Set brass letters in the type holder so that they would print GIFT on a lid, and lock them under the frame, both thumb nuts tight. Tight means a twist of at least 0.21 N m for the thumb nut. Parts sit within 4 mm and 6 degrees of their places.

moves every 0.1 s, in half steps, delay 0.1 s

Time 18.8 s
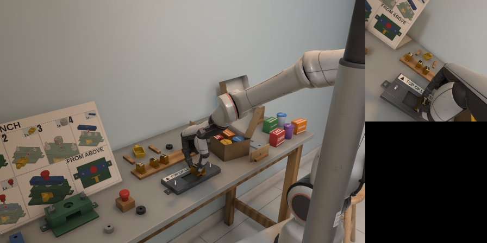C523 R504644488500600499434500575010t522544676i523585678m509564589r486561580l469560572e587530397

R504510502
R502510500
R504508502
R504506504
R504506502
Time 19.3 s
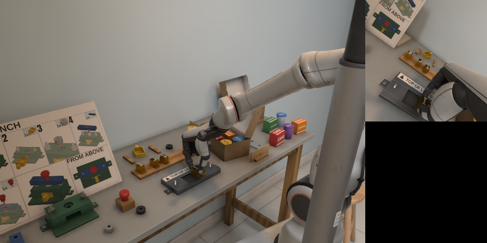C523 R505647489499600499434500575010t522544676i523585678m509564589r486561580l469560572e585529398

R502506500t503516496i501485495
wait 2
Rt502510498i502490498
R502502500t500502500i500498500
Rt500499500i500501500
Rt500499500
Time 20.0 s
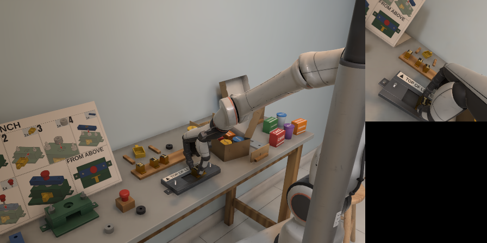C523 R505647490499600499434500576010t522543677i522586679m509564589r486561580l469560572e585529399

Rt500498499i500502499
R500498500t500498500i500502500
R500488500t500493500i499509500m500500503r500499502l500499502
R500476504t500492500i499511500m500496506r500500505l501497507
R500464520t500495500i499508499m500499507r500498505l500498505
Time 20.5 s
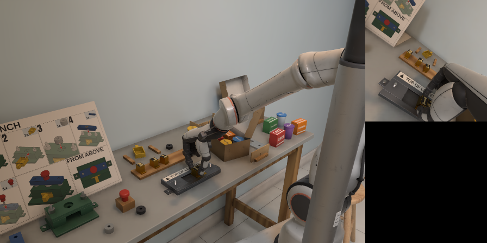C523 R505647490499600499434500575017t521539676i522590678m509564590r486561580l469559573e585529398

R496460542500502500500t500499500i500503500m500497507r500497509l501498507
R490470570500504500500m499501509l501499506
R489488592500506498500r500499507l501498504
R487498608500508498500m500502505r500500503l501500502
R487500616502508500500m500500503r500500502l501500502
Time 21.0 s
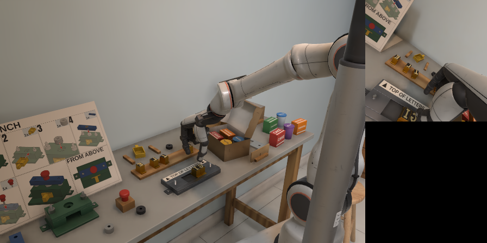C523 R503639504500600499436501577024t521535676i522599678m509561602r486557591l469556583e579528405

R489500608502506500500m500500502
R491498590504506500500
R492498562
R496498538
R498498516502502502500
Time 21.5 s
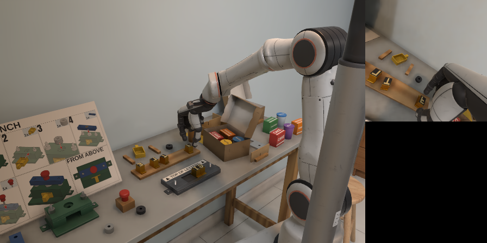C523 R500640530501600498440502580024t521535676i522599678m509562605r486557593l470556585e568530425

R500498504
hold
R502498498502500500500
hold
hold
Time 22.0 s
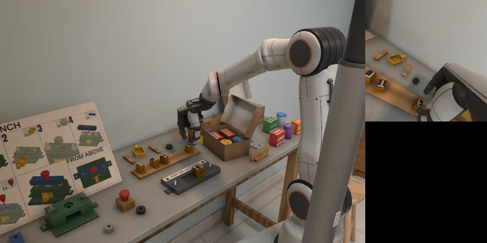C523 R499639532500600499441500581024t521535676i522599678m509562605r486557593l470556585e568531427

R502508498t500502500i500496499
R500516498t500504500i500494499
R500526498t500504500i500495500
R500528498t500504500i500496500
R502526498t500503500i500496500
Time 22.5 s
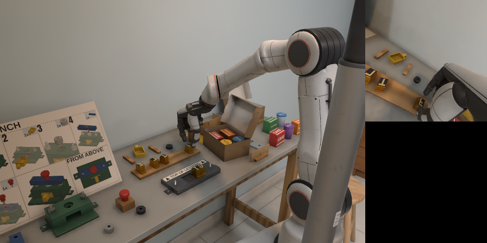C523 R499643532500600499441500581019t522538676i522594678m509562605r486557593l470556585e567531428

R502518500t500503500i500495500
R502508500t500504500
Rt500504500i500496500
R502498498t499504500i500495500
Rt499504500i499499500
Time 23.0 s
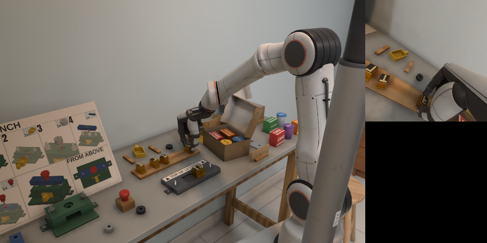C523 R499647532500600500441500581011t522543677i522589678m509562605r486557593l470556585e566532430

Rt500504499i500495499m500500499l500500499
Rt501509497i501490497m500500496r500500496l500500496
Rt502514496i503485495m500500495l501500496
R500496498m500500495r500500496l501501496
R500486496500504500500t502515496i502485496m500500495r500500496l501501496
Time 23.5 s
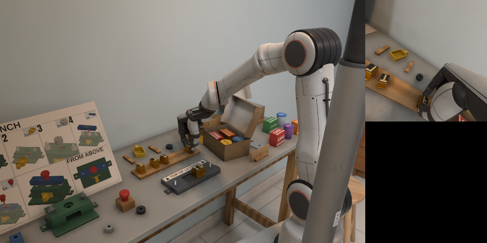C523 R499647532500600500441500581008t521545676i522587678m509562602r486557590l470556581e566531430

R500474494500510500500m500500496r500500496
R502462488502520500500m500500496r500501496l500501497
R502456484502526500500m500500496r499501496l500501497
R502460482500530500500
R502472482500534500500t502516496m500500496r499501496l500501497
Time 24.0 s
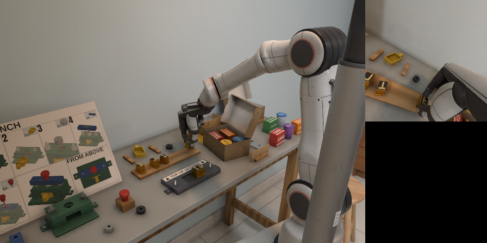C523 R499641530500600500452500588008t521545676i522586678m509562595r486558584l470558576e568530424

R502480480500536498500
R502486476500542498500m500501496r500502498l500501498
R502492474500548498500
R502496470500554498500m500501498r500502499
R502496464500566498500
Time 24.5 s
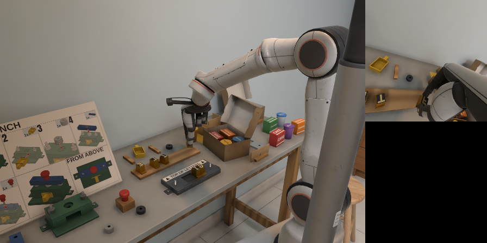C523 R499636524499600500488500599009t522545677i522587678m509563590r486559581l469559573e569529419

R502498456498576500500
R502500452498584500500
R502500452498586498500
R500502452498588496500
R502502452496588498500
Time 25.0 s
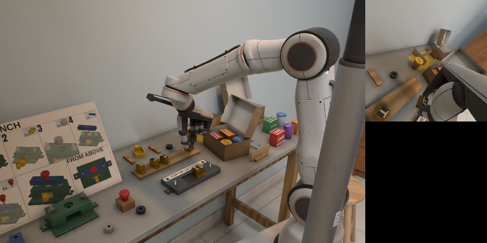C523 R500635513498600501556500583009t522545677i522587678m509564589r486560580l469559573e561531422

R502502450496586498500
R502502450494586498500
R502502450494588500500
R504502452496588500500
R504500450496588500500
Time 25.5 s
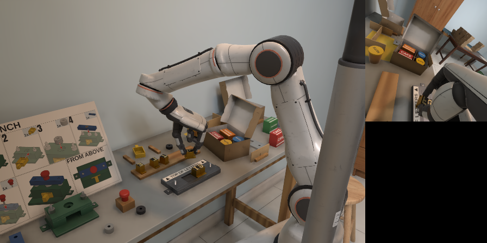C523 R499636500500600502599500515009t522545677i522587678m509564589r486560580l469559573e547537431

R504500452496586500500
R504502452496584502500
R504508456496576502500
R504522466496560502500
R504534474496542502500
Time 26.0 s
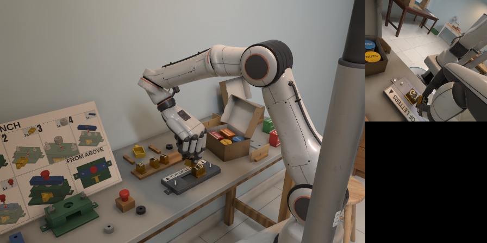C523 R500636488501600502581501441009t522545677i522587678m509564589r486560580l469559573e544540438

R502534486496522502500
R502526494498510502500
hold
hold
hold
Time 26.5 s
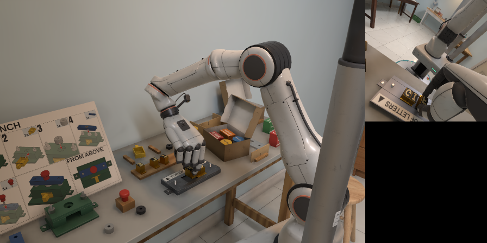C523 R500644484501600501566500425009t522545677i522587678m509564589r486560580l469559573e544541440

R502498498
hold
hold
R504500502
R506502504
R508504506
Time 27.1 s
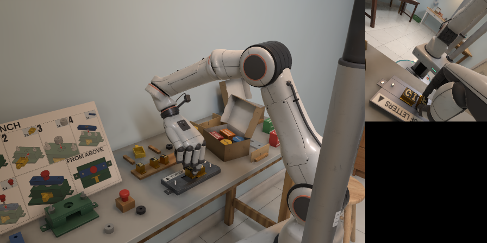C523 R500644484500600500566500425009t522545677i522587678m509564589r486560580l469559573e544541440

R506506504
R504508500
R504508500
R506504502
R506504502
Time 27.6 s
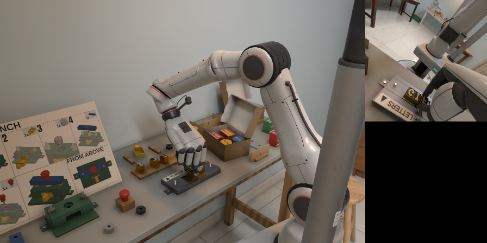C523 R501647485500600500566500425009t522545677i522587678m509564589r486560580l469559573e544541441

R504506500
R502506500
hold
R502498498
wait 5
Rt500507498i501493498
R502498500t499500500i500499500
Rt500499500i500501500
Rt500499500i500502500
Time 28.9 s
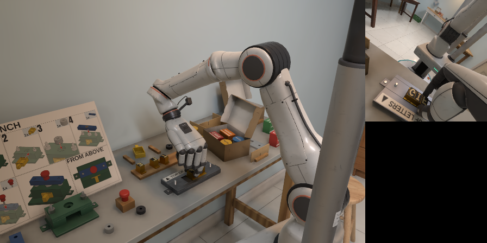C523 R501647486500600500566500425011t521543677i522587679m509564589r486560580l469559573e544542441

Rt501498500i500502500
R502496500t500498500i499503500
R502484500t500492500i499508500m500499506r500499502l501498503
R498472504500498500500i500509500r500497509l501497505
R480464518504494496500m500498511l501497508
R460464536506488492500m499500506r500499504
